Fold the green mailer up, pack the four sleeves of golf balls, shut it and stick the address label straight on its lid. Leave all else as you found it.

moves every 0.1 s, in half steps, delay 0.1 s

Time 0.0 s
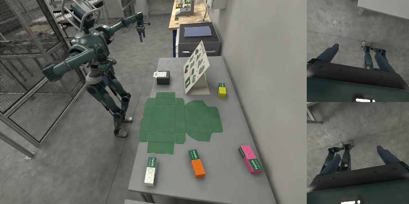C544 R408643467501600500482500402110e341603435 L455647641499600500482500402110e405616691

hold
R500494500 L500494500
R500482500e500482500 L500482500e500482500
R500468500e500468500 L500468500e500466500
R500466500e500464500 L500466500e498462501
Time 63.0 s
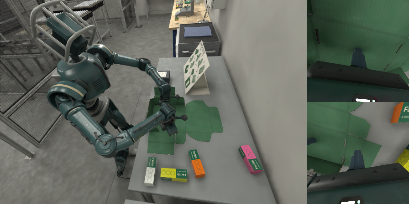C544 R510685369502600508520507402000e441633330 L502703424498598479489479403000e468641501

R559538452488554508500
R552572460487548506500
R537588471490536503500e521520543
R518574487493518499500e510518526
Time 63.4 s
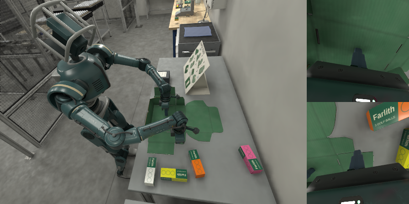C544 R519699362499600501488500401000e447636340 L502703424498598479489479403000e468641501

R506552495
R503536501
R504524498
R504514500
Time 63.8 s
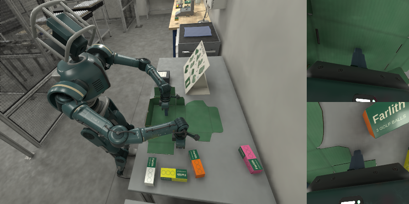C544 R519704362500600500488500401000e447638342 L502703424498598479489479403000e468641501

hold
hold
R503512505
R503512512
R502510519503500501500
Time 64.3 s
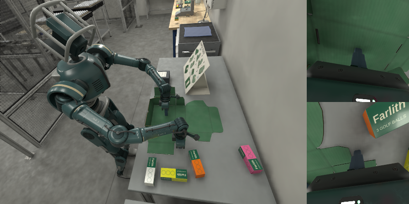C544 R519704362500600499488499401000e447638343 L502703424498598479489479403000e468641501

R502510523
R503510525
R502508523
R502504519
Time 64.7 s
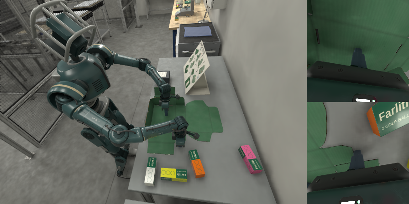C544 R519704365500600499487499401000e448638344 L502703424498598479489479403000e468641501

R502498513
R502482514503498501500
R502464519
R506452530
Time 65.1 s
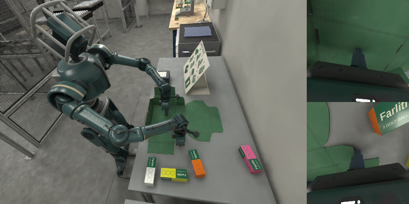C544 R519699365500600498487498401000e448637343 L502703424498598479489479403000e468641501

R507448543
R509450560509498500500
R510460575513498498500
R511480586515498499500
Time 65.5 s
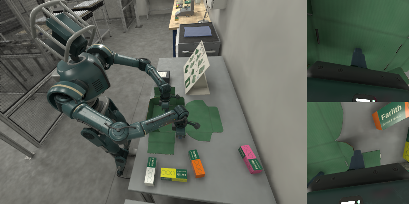C544 R520688377501600503488503401000e450633345 L502703424498598479489479403000e468641501

R511496586515498499500e515500531
R512510579515500499500
R511526573515500499500
R510546562513500500500
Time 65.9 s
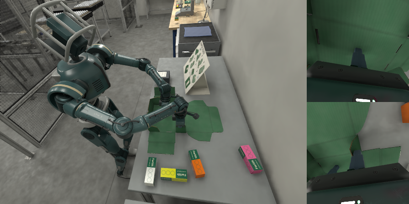C544 R522690391501599512488512402000e453635353 L502703424498598479489479403000e468641501

R508556549511500499500
R507566532
R505560515
R501502488
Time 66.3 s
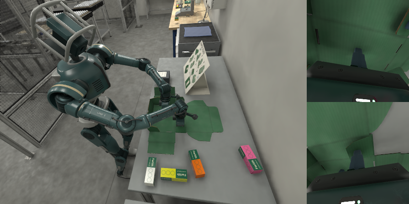C544 R523702399502599517488517402000e454640360 L502703424498598479489479403000e468641501

R496438460497500499500
R487412433494500501500e490460429
R476420418492500502500
R461448410490500503500
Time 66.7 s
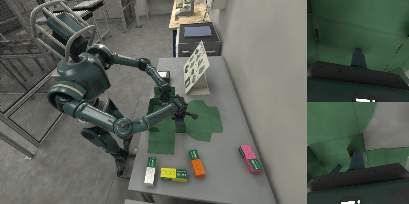C544 R519687387502599513488513402000e451634347 L502703424498598479489479403000e468641501

R448476405490498503500
R438500403490500503500
R432514402490500503500
R432522400493500503500
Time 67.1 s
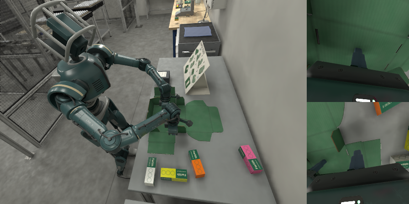C544 R505685364502600505488505401000e439634329 L502703424498598479489479403000e468641501

R434528405493500503500e429494432
R439550421493500503500
R449574440495500503500
R469578464
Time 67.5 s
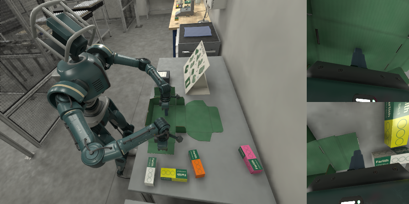C544 R493695350500600501488501401000e425635317 L502703424498598479489479403000e468641501

R487566482498500501500
R497546495
R502532499
R504518498
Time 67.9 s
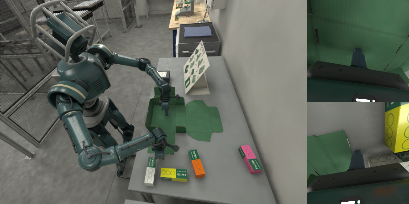C544 R491704348500600500488500401000e423638317 L502703424498598479489479403000e468641501

hold
R504514498
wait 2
R504510509
R504508518
R505508524
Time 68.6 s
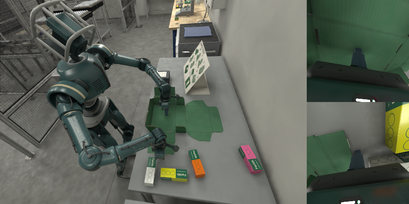C544 R491704348500600499487499401000e424638318 L502703424498598479489479403000e468641501

R506508526
R505506520
R504502513
R504494513
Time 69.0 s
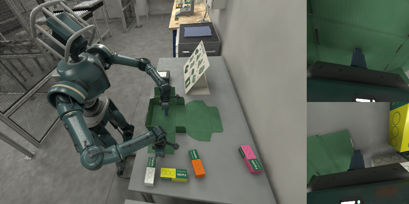C544 R491704350500600498487498401000e425639319 L502703424498598479489479403000e468641501

R503484516
R504472518
R505466524
R506464530
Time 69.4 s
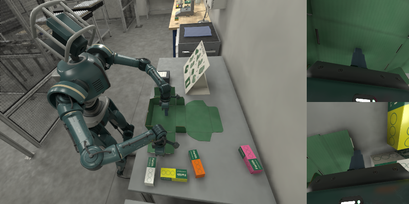C544 R492699351500600498487498401000e425637318 L502703424498598480489479403000e468641501

R507464537
R508470545
R508480554
R510490566507498501500e525500519
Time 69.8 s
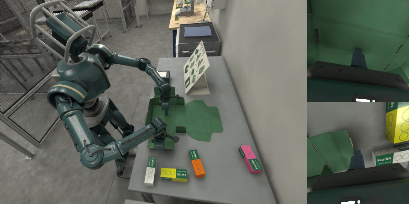C544 R492691356500600498487498401000e428635319 L502703424498598480489480403000e468641501

R512498576511498499500e528500522
R512484574513498500500e523504520
R512458570517500498500e519498515
R512454574519500498500
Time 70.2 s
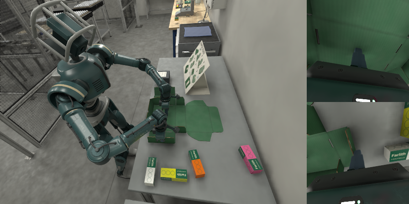C544 R494688370500600505488505401000e433635324 L502703424498598479489479403000e468641501

R512464581516500497500
R515478586513500498500
R516492588511500499500
R513502582
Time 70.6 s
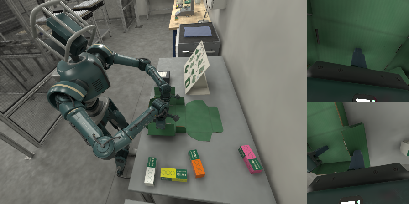C544 R496681387502599515488515402000e440636331 L502703424498598479489479403000e468641501

R512508570
R508508545
R505506520
hold
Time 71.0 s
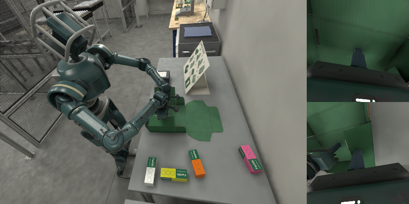C544 R497681400502599517488517402000e444638337 L502703424498598479489479403000e468641501

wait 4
R502506499
hold
hold
R504470500499486498540
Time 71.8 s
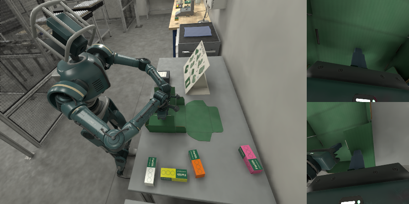C544 R497681400502599517488517402000e444638337 L502703424498598479489479403000e468641501

R508436503498474496540
R514430502496464495540e521456507
R520454495494458496540
R527480487494454496540
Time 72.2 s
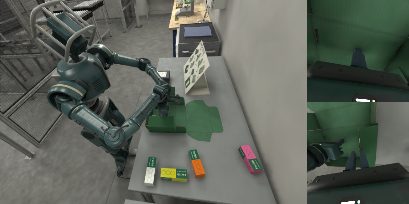C544 R499669400502599514513514402026e448630339 L502703424498598479489479403000e468641501

R532498483495450498540
R532506480494446496540
R532506480494446496540
R532508480494446496540
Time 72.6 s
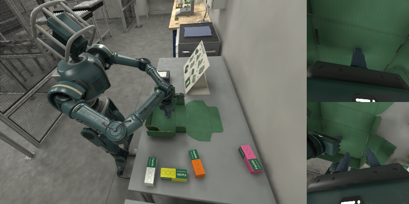C544 R505668397500599511545510411058e450628342 L502703424498598479489479403000e468641501

R533508477496446495540
R533506477495446494539 L498528501
R532506480494446496500 L498532501
R532512480495446498500
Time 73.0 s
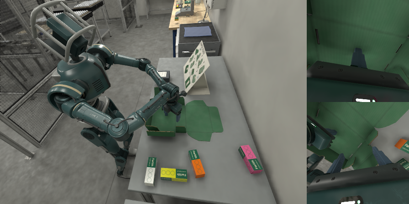C544 R511669392500600506580504440098e452626345 L502703424498598479489479403000e468641501

R532520478496446502500
R529532477499448507500
R526544476500450513500
R521556479500458513500
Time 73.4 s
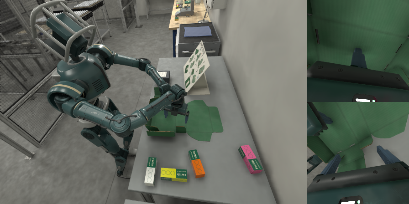C544 R516674388495600504595506470110e455626350 L502703424498598479489479403000e468641501

R515564486500470509500
R509576491500484504500e504518522
R503580496e500522513
R494548501e494522496
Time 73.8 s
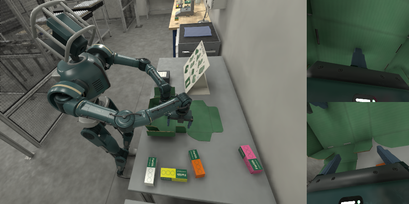C544 R518690385488599502599512488110e456629356 L502703424498598479489479403000e468641501

R481512502500500500500
R476484501
R472474502
R464470504
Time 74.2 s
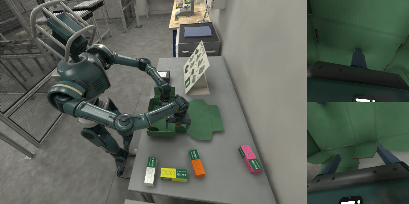C544 R514688386489599502599511488110e454631350 L502703424498598479489479403000e468641501

R456474506
R452484506
R452494506
R453502505
